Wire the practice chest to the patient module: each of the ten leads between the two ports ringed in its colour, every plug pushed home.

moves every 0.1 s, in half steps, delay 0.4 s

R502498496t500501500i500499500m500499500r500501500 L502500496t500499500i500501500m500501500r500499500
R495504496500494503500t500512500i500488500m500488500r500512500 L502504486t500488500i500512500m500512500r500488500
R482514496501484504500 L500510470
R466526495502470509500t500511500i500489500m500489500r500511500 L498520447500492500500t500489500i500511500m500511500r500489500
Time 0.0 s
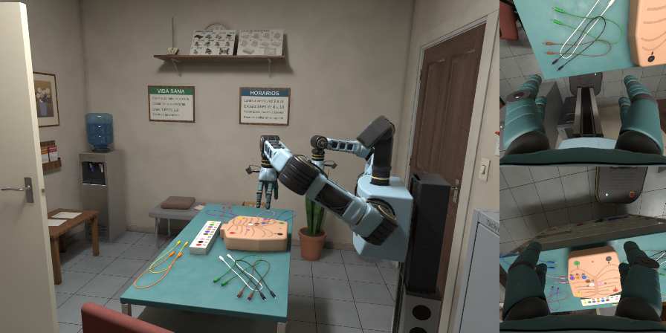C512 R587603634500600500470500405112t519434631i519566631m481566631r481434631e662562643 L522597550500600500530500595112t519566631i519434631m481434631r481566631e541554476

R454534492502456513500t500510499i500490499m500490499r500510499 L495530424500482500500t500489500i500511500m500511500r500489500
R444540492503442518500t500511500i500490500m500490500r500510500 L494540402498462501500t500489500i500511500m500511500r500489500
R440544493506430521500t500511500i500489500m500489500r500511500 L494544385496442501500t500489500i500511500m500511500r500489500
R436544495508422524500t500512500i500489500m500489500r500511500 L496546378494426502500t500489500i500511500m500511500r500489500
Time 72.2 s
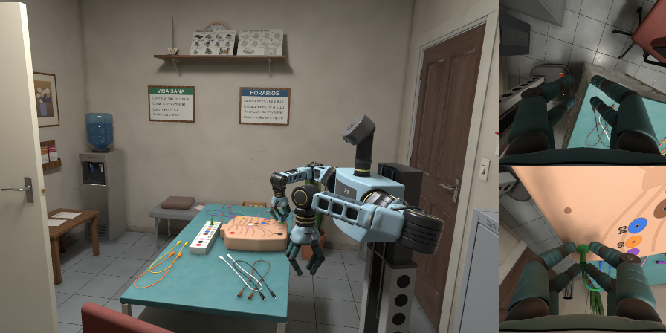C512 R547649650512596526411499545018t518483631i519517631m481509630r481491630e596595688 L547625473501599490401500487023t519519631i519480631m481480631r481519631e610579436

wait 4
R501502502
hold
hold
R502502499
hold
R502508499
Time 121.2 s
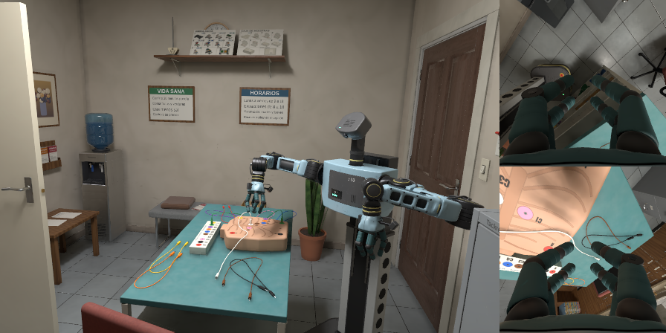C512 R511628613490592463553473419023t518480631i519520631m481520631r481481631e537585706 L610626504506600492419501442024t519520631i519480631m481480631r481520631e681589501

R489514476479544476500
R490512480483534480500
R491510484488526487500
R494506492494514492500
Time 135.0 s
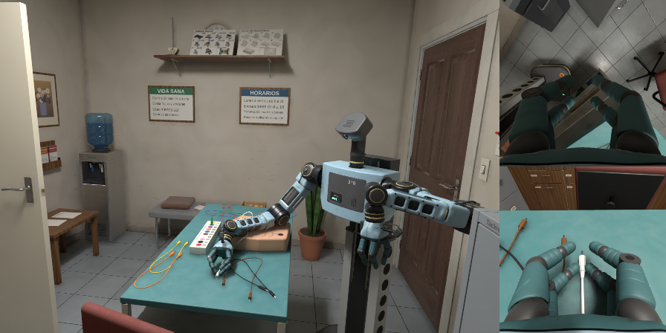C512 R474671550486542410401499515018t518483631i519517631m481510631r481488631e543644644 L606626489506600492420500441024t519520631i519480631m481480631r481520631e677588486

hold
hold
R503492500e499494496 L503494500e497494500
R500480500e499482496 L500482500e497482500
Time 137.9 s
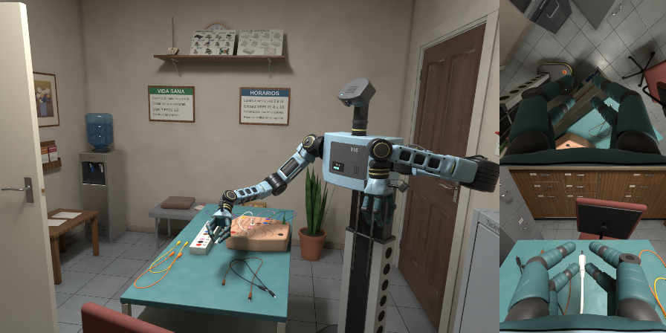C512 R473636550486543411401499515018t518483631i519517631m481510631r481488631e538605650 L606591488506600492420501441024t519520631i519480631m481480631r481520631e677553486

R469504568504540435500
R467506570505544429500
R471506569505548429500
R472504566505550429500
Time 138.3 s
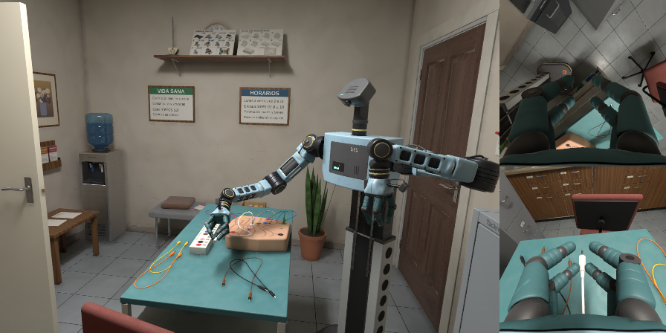C512 R470636558486545412403511521018t518483631i519517631m481510631r481488631e538604654 L606591489506600492420501441024t519520631i519480631m481480631r481520631e677553486

R473506565503552430500
R477508562504554432500
R478508564503556433500
R481508562504558435500
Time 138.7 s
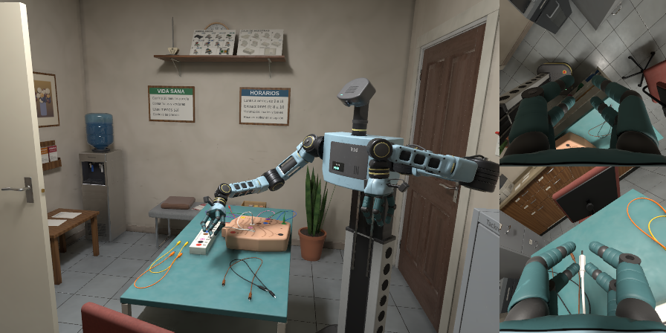C512 R464637570484554417424547545018t518483631i519517631m481510631r481488631e536601659 L606591489506600492420501441024t519520631i519480631m481480631r481520631e677553486

R484508562502558436500
R485510561503560438500
R487508562502562439500e493482520
R488508561503564440500
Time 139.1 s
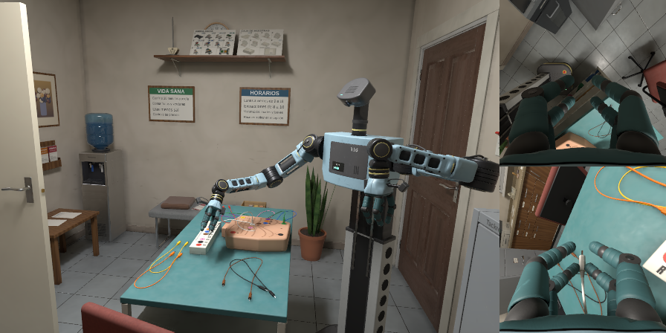C512 R460639581483563424468570564018t518483631i519517631m481510631r481488631e535598663 L606591489506600492420501441024t519520631i519480631m481480631r481520631e677553486

R491506562503566443500
R494506562504568445500
R494506559503566448500
R495500546502556459500
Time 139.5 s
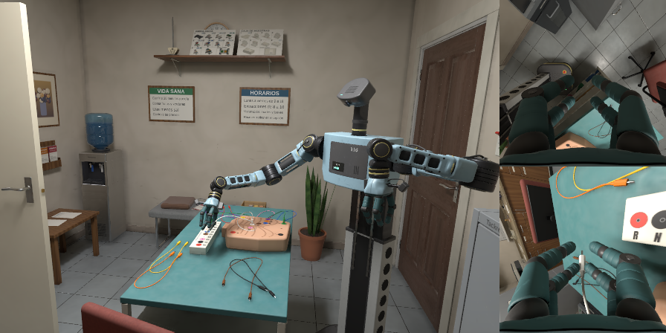C512 R456641593482570431521571567018t518483631i519517631m481510631r481488631e534596667 L606591489506600492420501441024t519520631i519480631m481480631r481520631e677553486

R495496534502544469500e518540464
R496496531501538474500e534576415
R499504536501538474500e538586377
R499508546502550469500e530562346
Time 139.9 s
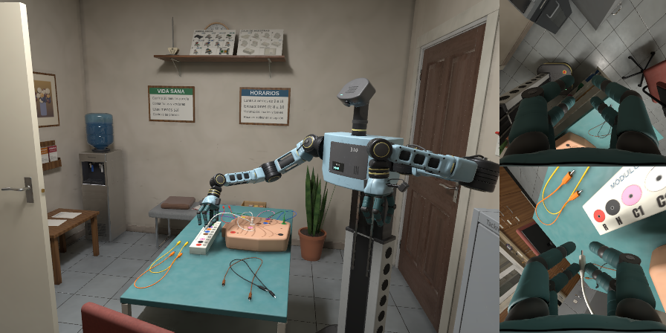C512 R455643604481578440568554549018t518483631i519517631m481510631r481488631e533593671 L606591489506600492420501441024t519520631i519480631m481480631r481520631e677553486

R499510556503564463500e514526325
R501516562502572456500e496484324
R504522562504574455500e477446342
R506528555503570458500e464422372
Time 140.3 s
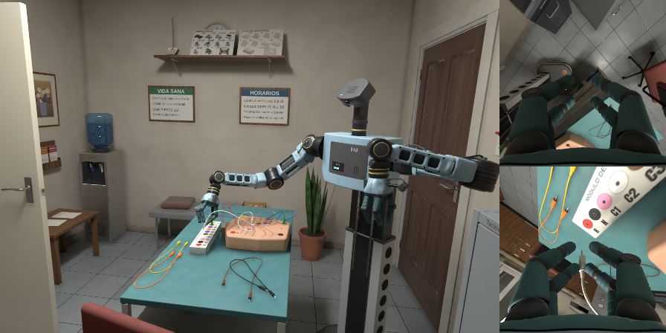C512 R453642610481581445587541529018t518483631i519517631m481510631r481488631e538603660 L606591489506599492420501441024t519520631i519480631m481480631r481520631e677553486

R506532548505564464500e457408402
R503540535504548472500e461418441
R502546523504532482500e468438474
R501546512504516489500e479466496
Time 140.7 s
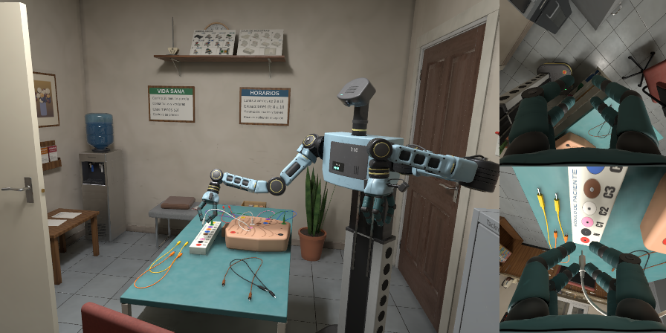C512 R451644622479585452598519490018t518483631i519517631m481510631r481488631e538603632 L606591489506599492420500441024t519520631i519480631m481480631r481520631e677553486

R501538504e490484503
R503524500502502499500e495496504
R503510500
hold
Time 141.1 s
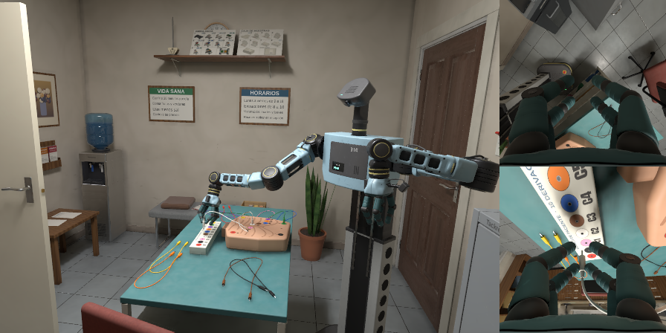C512 R452651629480589459591501458018t518483631i519517631m481510631r481488631e531589619 L606591488506600492420501441024t519520631i519480631m481480631r481520631e677553486

hold
hold
hold
hold
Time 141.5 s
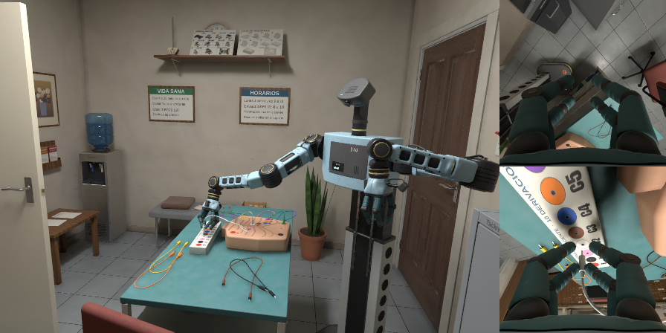C512 R452656629481590461590500456018t518483631i519517631m481510631r481488631e530587620 L606591489506600492420501441024t519520631i519480631m481480631r481520631e677553486

R500498503
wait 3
R502500503
R504504502502500499500
R504508502500500497500
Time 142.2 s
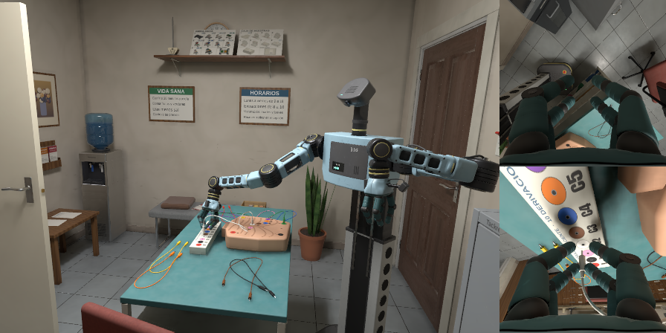C512 R452656630481590461590500456018t518483631i519517631m481510631r481488631e529587620 L606591489506600492420501441024t519520631i519480631m481480631r481520631e677553486

R504510502
R504512502
R504512502499500498500
R503510500
R501508502
R501506502
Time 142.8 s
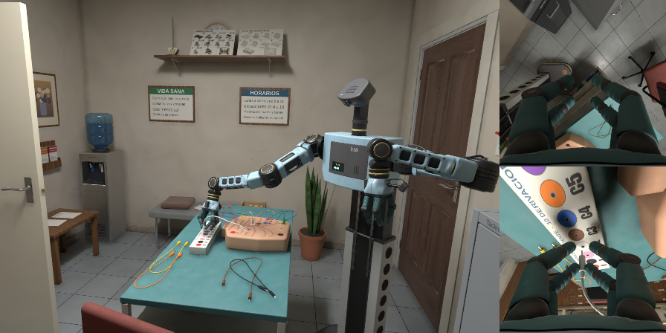C512 R452657630482590461590499456018t518483631i519517631m481510631r481488631e529588621 L606591489506600492420501441024t519520631i519480631m481480631r481520631e677553486

R501506502
R501504502
hold
hold
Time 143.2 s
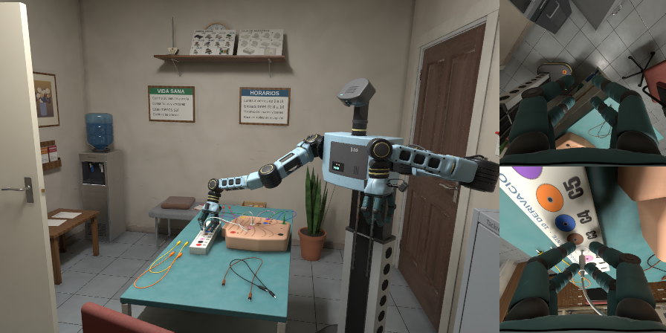C512 R452660630483590461590498456018t518483631i519517631m481510631r481488631e529588622 L606591489506600492420501441024t519520631i519480631m481480631r481520631e677553486

R501504502
R501508502
R503510500e495496504
R502510499
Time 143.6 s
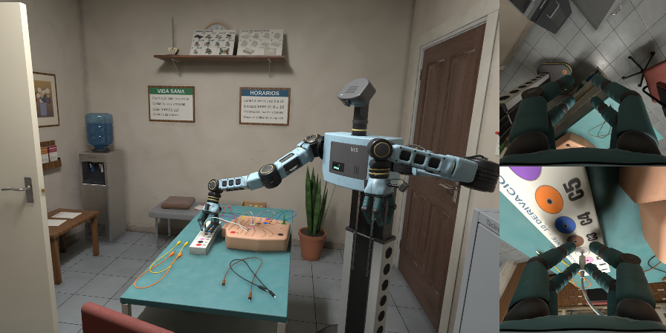C512 R452661630483590461590498456018t518483631i519517631m481510631r481488631e529589623 L606591489506600492420501441024t519520631i519480631m481480631r481520631e677553486

R500510500
R500510500502500499500
R501510502
hold
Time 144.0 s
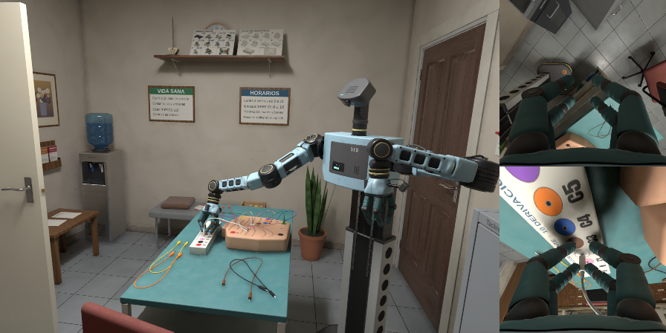C512 R452662630483590461590498456018t518483631i519517631m481510631r481488630e529589623 L606591489506600492420501441024t519520631i519480631m481480631r481520631e677553486

hold
R501504502m500490496r500511496
R503502500m500496499r500504499
R503500500t500499500i500501500m500501500r500499500
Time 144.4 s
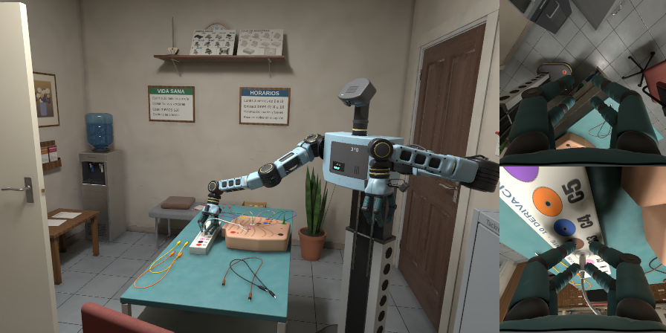C512 R452662630482590461590498456018t518483631i519517631m481510630r481488630e528588624 L607591488506600492420500441024t519520631i519480631m481480631r481520631e677553486

R503498500t500496500i500504500m500503500r500497500
R500492500504500499500m500504500r500496500e496486491
R499484498508500497500e489472486
R499478498511502494500t500499500i500501500e485460484
R500478497511500494500m500505500r500497500e484458485
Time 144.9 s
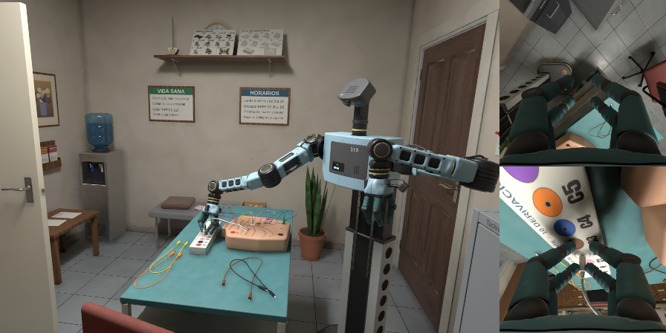C512 R452662630483590461590498456018t518482631i519517631m481512631r481487631e529588623 L606591489506600492420501441024t519520631i519480631m481480631r481520631e677553486

R500484497509500496500t500501500r500497500e490470490
Rm500504500r500497500
hold
hold
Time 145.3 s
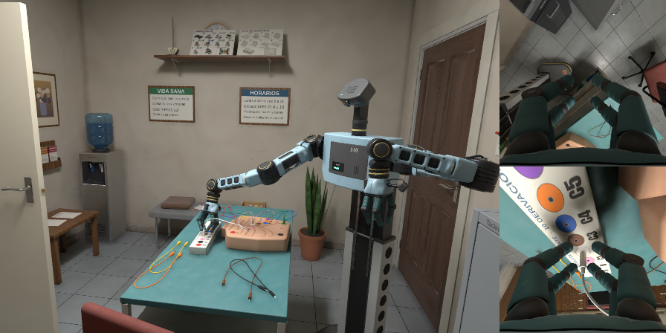C512 R452660629484592465589498455025t518479631i519520631m481515631r481484631e527584621 L606591489506600492420501441024t519520631i519480631m481480631r481520631e677553486

Rt500503500i500497500m500492500r500508500
Rm500486498r500514498
Ri500497500m500486497r500514497
Rm500489497r500511497
Rm500491497r500510497
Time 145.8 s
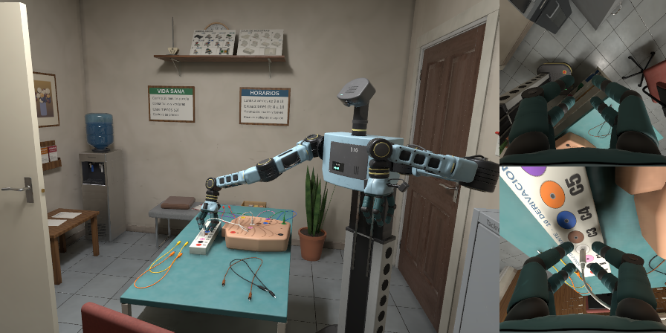C512 R452659629486594468589498455024t518480631i519520631m481519631r481481631e526580620 L606591489506600492420501441024t519520631i519480631m481480631r481520631e677553486

Rm500486494r500515494
Rm500483493r500516493
Rm500482491r500518491
Rm500481490r500519490
hold
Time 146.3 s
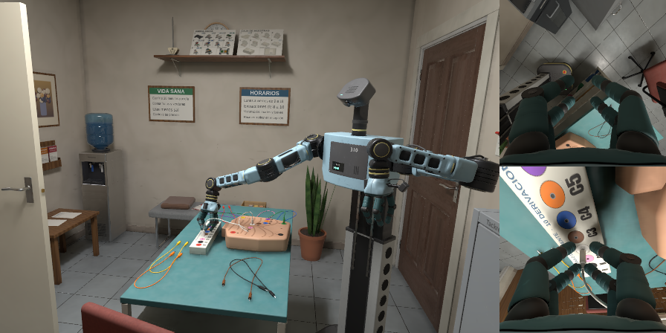C512 R451659629486594468589498455018t518483631i519517631m481509630r481491630e526581620 L606591489506600492420501441024t519520631i519480631m481480631r481520631e677553486

hold
R501506502
R501512502
R501516502e494500512
R500520503e494498515
R498524501e492498516
R497524502e495502516
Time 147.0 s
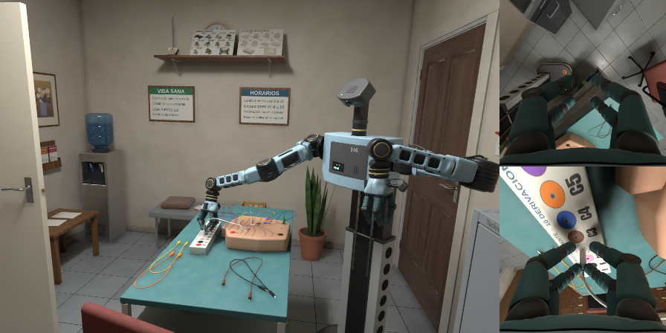C512 R451659629486594468589498455018t518483631i519517631m481508630r481492630e526581620 L606591489506600492420501441024t519520631i519480631m481480631r481520631e677553486

R500522503m500492497r500506498e497504512
Rm500487495r500510496
Rm500483493r500514494
Rm500483492r500517492
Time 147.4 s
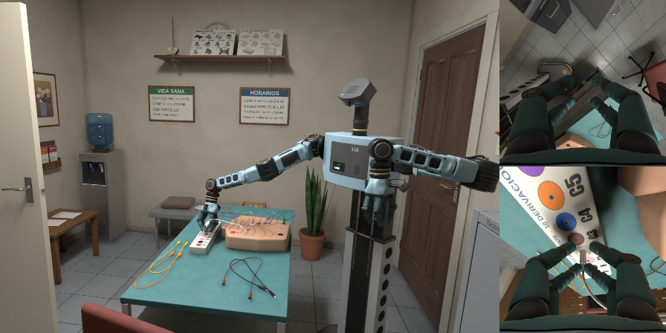C512 R451660629485593467589498455018t518483631i519517631m481509630r481492630e525580622 L607591488506600492420500441024t519520631i519480631m481480631r481520631e677553486

Rm500482491
Rr500517491
hold
Rt500497500i500503500m500511502r500486502
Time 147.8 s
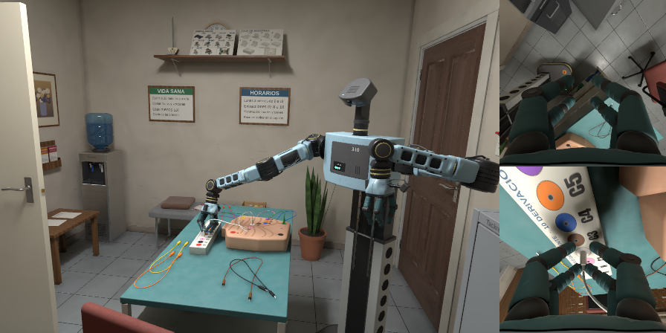C512 R451661629485593467589499455018t518483631i519517631m481509630r481492629e524580623 L607591488506600492420500441024t519520631i519480631m481480631r481520631e677553486

R501508502502500499500m500513502r500483503
R503500500500500500500m500515502r500481503
R503492500r500488502
R505486504m500502500r500498500
R508478507m500498500r500503500
R508464511
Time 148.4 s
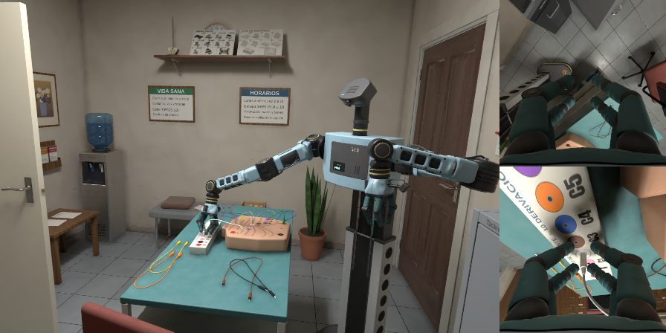C512 R451662629485593467589498455023t518480631i519519631m481517631r481483631e524580623 L606591488506600492420501441024t519520631i519480631m481480631r481520631e677553486

R510444517500498500500m500497500
R511426524502494499500
R508404521504484499500
R503388518507474500500
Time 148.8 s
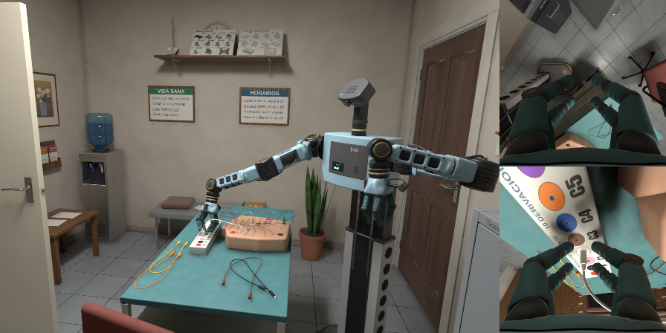C512 R452659629485593467589499455024t518480631i519520631m481522631r481478632e525579620 L606591489506600492420500441024t519520631i519480631m481480631r481520631e677553486

R500386510509468498500
R499394506508468497500
R498410504506472498500
R497424502504478499500e489464506
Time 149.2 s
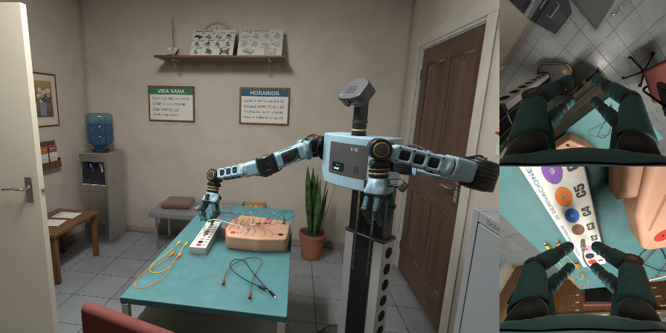C512 R453646633487594468592499460024t518480631i519520631m481520631r481479632e525573616 L606591489506599492420501441024t519520631i519480631m481480631r481520631e677553486

R497442502503484500500e492468503
R498458501502490499500
R501476502
hold
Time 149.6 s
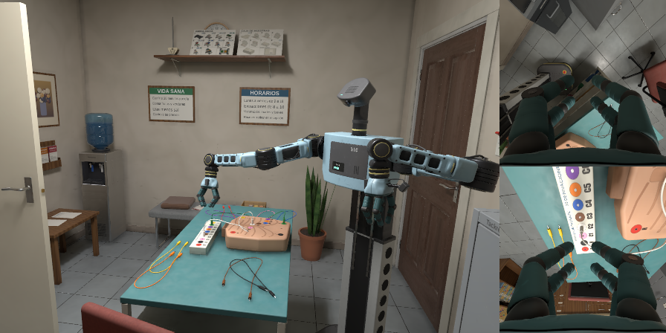C512 R452627634493595470597500478024t518480631i519520631m481520631r481479632e524566615 L606591489506600492420501441024t519520631i519480631m481480631r481520631e677553486

hold
hold
hold
R502500503501498502500
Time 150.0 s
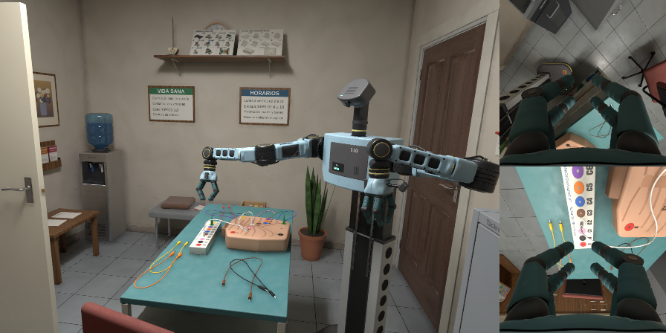C512 R452621634495596471599500483024t518480631i519520631m481520631r481479632e523561615 L606591489506600492420501441024t519520631i519480631m481480631r481520631e677553486

R501498504504494502500
R497496510508490504500
R496496515512484506500
R494496522516478508500e501518504
R491494524522470509500e501520504
R488490527527462510500e505526504
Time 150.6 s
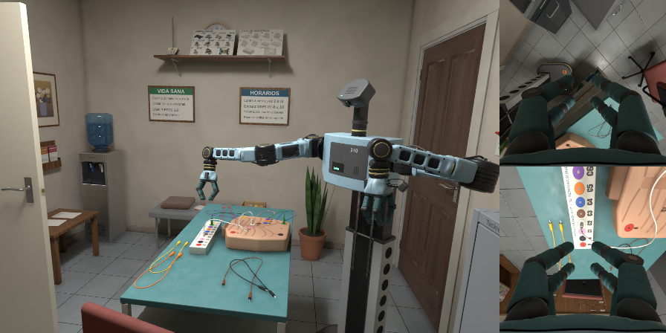C512 R452620634495596472599501485024t518480631i519520631m481520631r481479632e523561615 L606591489506600492420501441024t519520631i519480631m481480631r481520631e677553486

R486488528533454510500e504526502
R485488526537448510500e504528502
R485488524542440509500e507534500
R482486519546432505500e510534500
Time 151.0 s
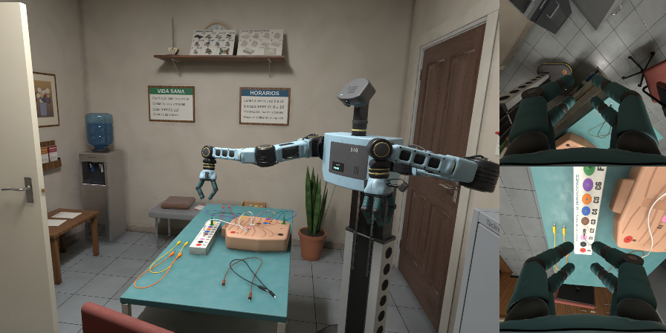C512 R451620637494598480600505498024t518480631i519520631m481520631r481479632e523563615 L606591489506600492420500441024t519520631i519480631m481480631r481520631e677553486

R482486513551424502500e511542502
R481486504556418495500e512542503
R484490495560410490500e516548501
R484496482565404484500e518550501
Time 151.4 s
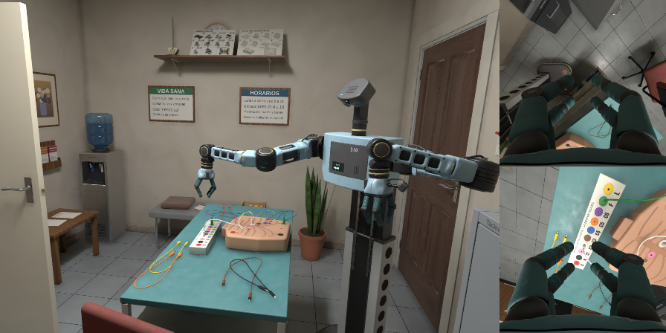C512 R447618643492600500595508530024t518480631i519520631m481520631r481479632e524568615 L606591489506600492420501441024t519520631i519480631m481480631r481520631e677553486

R487504470571398475500e522552503
R492516456577394465500e525554504
R501528444581390455500e529558506
R508544434588384444500e536562505
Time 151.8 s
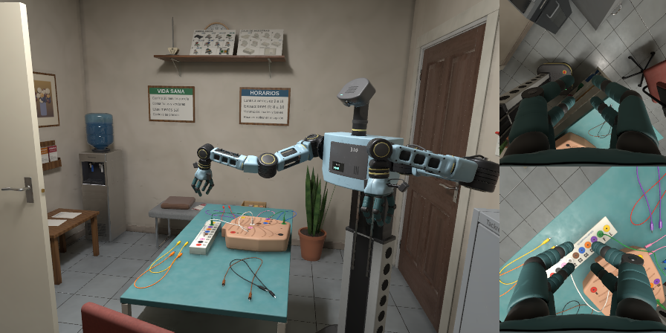C512 R444616644487596524574493567024t518480631i519520631m481520631r481479632e526575616 L606591489506600492420501441024t519520631i519480631m481480631r481520631e677553486

R514550435597382435500e542566509
R514546445603384431500e547566510
R507528462605392434500e548564511
R497500480606404438500e548558511
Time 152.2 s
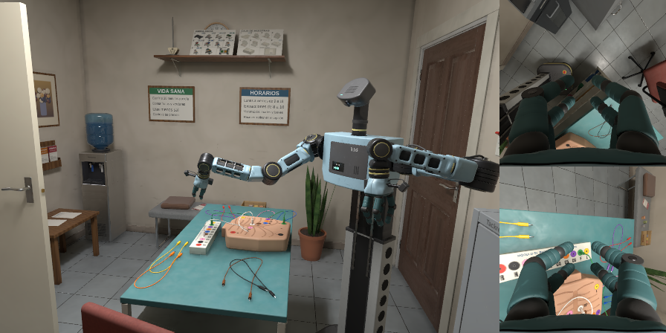C512 R441616639477581554517449584024t518480631i519520631m481520631r481479632e530585616 L606591489506600492420501441024t519520631i519480631m481480631r481520631e677553486

R490470497607418443500e548552514
R490444513612432446500e548546514
R492422529622446449500e548542514
R499406543632460449500e549540516
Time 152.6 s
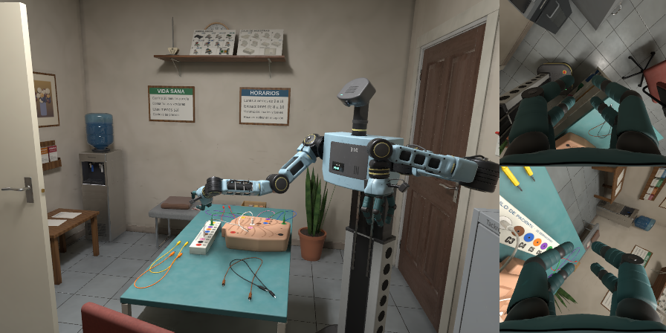C512 R443624628458554572445421527024t518480631i519520631m481520631r481479632e539597618 L606591488506600492420501441024t519520631i519480631m481480631r481520631e677553486

R509396553641474448500e552538519
R520392560649490446500e552538523
R528390561660502443500e552536526
R530392560673514441500e552534536
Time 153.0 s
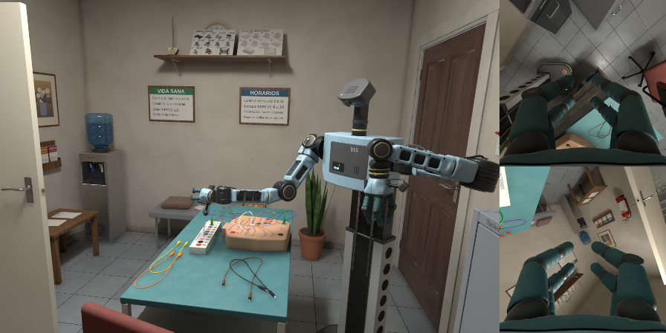C512 R440616628432520571428464441024t518480631i519520631m481520631r481479632e548606620 L606591488506600492420501441024t519520631i519480631m481480631r481520631e677553486

R524398552687520440500e548532551
R506414535703516441500e540532577
R484448515704502445500e525526601
R468492497688486447500e510516620
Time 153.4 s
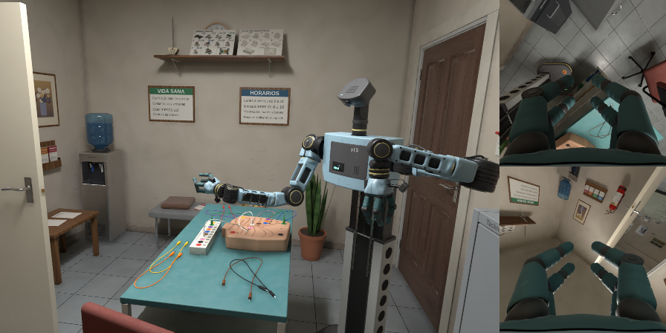C512 R442599635425487564436537433024t518480631i519520631m481520631r481479632e558614624 L606591488506600492420501441024t519520631i519480631m481480631r481520631e677553486

R463536490667474446500e497504630
R472570496650466440500e489492633
R488590511641464438500e485480631
R509598526634464435500e480468624
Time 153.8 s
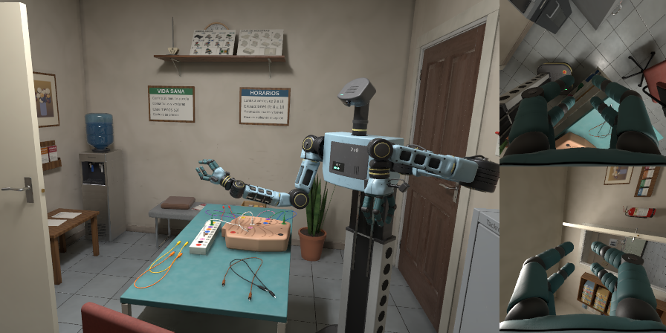C512 R444582641417456534462590522024t518480631i519520631m481520631r481479632e566619635 L606591488506600492420501441024t519520631i519480631m481480631r481520631e677553486

R529590526627464436500e472456616
R547558465610454440500
R555508357566444458500e425444556
R564456258512440476500e411450511
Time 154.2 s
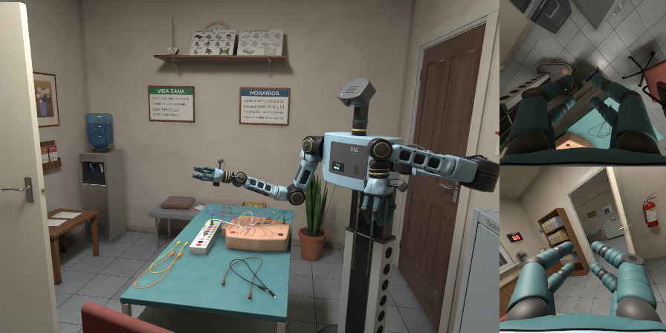C512 R438592638403488477474529592024t518480631i519520631m481520631r481479632e565619657 L606591489506600492420501441024t519520631i519480631m481480631r481520631e677553486

R577424208469444488500e413460480
R599412211449446488500e420464467
R622416239445448483500e431466464
R640428273449448478500e438464467
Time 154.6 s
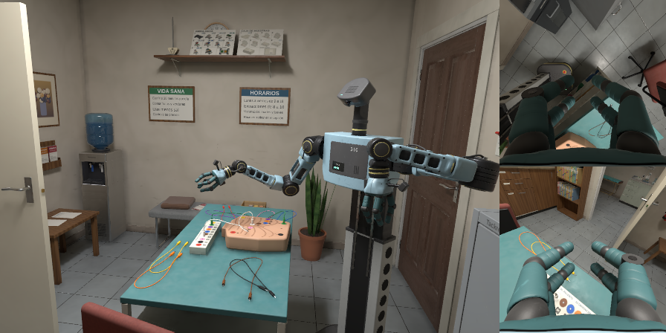C512 R445605631417542462450479584024t518480631i519520631m481520631r481479632e558611674 L606591489506599492420500441024t519520631i519480631m481480631r481520631e677553486

R648442307458452474500e443460470
R649462339467454470500e446458475
R645480370477456470500e450456477
R635502400491460472500e454456482
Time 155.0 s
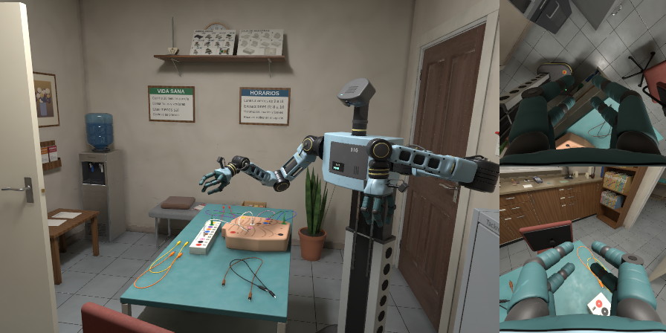C512 R458595586435538434428496569024t518480631i519520631m481520631r481479632e544605669 L606591488507599492420501441024t519520631i519480631m481480631r481520631e677553486

R619522429507464480500e458454487
R601544457522466489500e460452487
R580560480532468499500e464450492
R560572503540468507500e466450495
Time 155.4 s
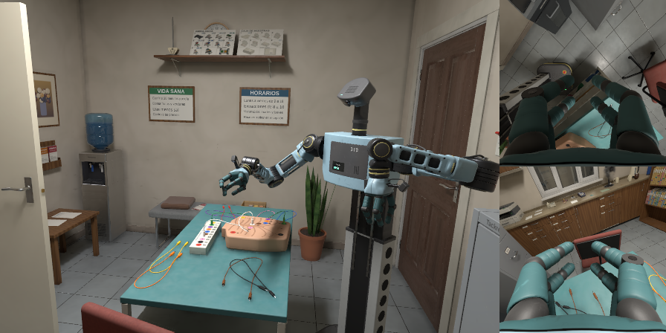C512 R487586548465528411412524542024t518480631i519520631m481520631r481479632e535598663 L606591489506599492420500441024t519520631i519480631m481480631r481520631e677553486

R540574520546468515500e469452496
R525574536552468519500e473454498
R515568546550470520500e478458497
R507560552546472518500e483464498
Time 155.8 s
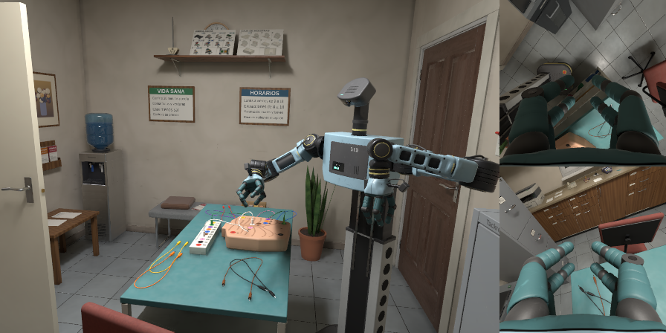C512 R505593539484537409408529528024t518480631i519520631m481520631r481479632e528591662 L606591488506600492420501441024t519520631i519480631m481480631r481520631e677553486

R504550552539474516500e487470500
R500540547534478512500e490474500
R498532541527482510500e492480499
R498522531519486506500e493486498
